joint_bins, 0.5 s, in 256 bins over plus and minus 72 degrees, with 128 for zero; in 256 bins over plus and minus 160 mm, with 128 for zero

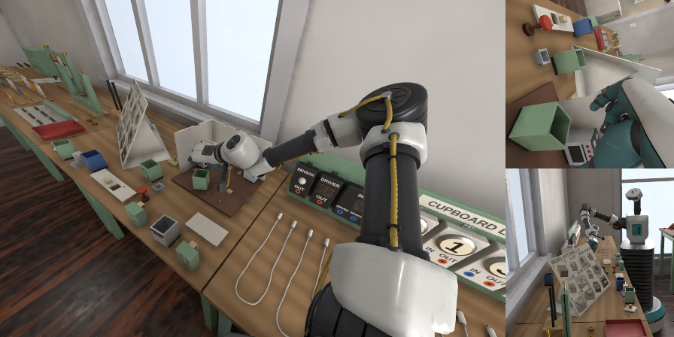R joints -19 123 118 -2 -21 81, 579 -321 126, 48 -33 -81, 76 62 20, 58, tips 15 -4 125, 15 93 126, 6 44 74, -10 40 66, -21 39 60. Torso joints 199. Base. Head -45 30. Camera 146 -68 503, 51 -61 -60, -70 -71 13

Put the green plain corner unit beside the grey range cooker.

129 126 130 130 125 125 65 128 143 128 128 113 128 128 128 128 128 128 128 128 128 128 128 128 128 128 128 128
